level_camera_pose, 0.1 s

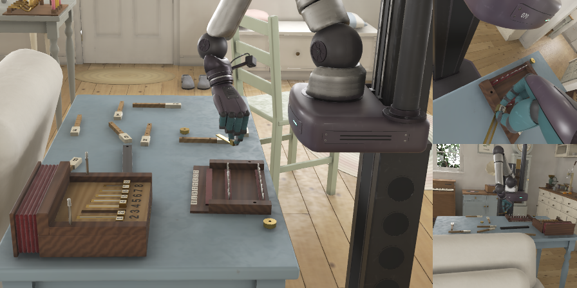R 58 576 1520, -4 100 4, 48 6 -87, 2, tips 15 34 124, 16 58 125, 7 44 65, -10 41 58, -21 40 52. Base. Camera 1431, 1 36 93, 100 -2 0
R514644630496600504548506413002t500500500i500500500m500500500r500500500l500500500 B500500500

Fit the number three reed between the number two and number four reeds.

R503637612491600503566508426000t501510497i502490496m500500498r500500499
